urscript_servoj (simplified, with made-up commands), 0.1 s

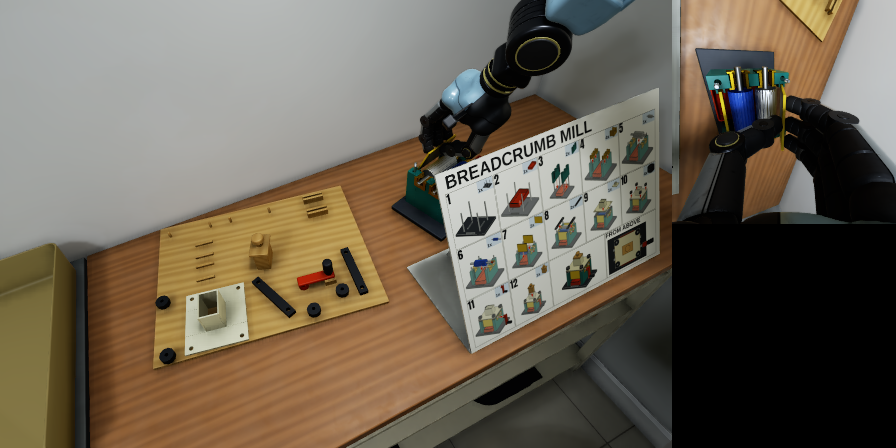R joints 48 41 36 119 -73 8 36, 716 -145 164, 45 10 -89, 87 20 46, 0, tips 0 -12 176, 30 8 178, 0 9 178, -30 9 178. Torso joints 625. Base. Camera 220 311 653, 62 -25 -74, -45 -89 -8
servoj([0.8310, 0.7218, 0.6356, 2.0837, -1.2811, 0.1342, 0.6206])
rq_move(255)
set_thumb([0.000, -0.012, 0.176])
set_index([0.030, 0.008, 0.178])
set_middle([0.000, 0.009, 0.178])
set_ring([-0.030, 0.009, 0.178])
set_torso([0.625])
set_base([0.000, 0.000, 0.0000])

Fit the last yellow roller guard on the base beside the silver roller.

servoj([0.9302, 0.8133, 0.8273, 2.0109, -1.1362, 0.3837, 0.4244])
rq_move(254)
set_thumb([0.000, 0.014, 0.162])
set_index([0.030, -0.006, 0.171])
set_middle([0.000, -0.006, 0.171])
set_ring([-0.030, -0.005, 0.172])
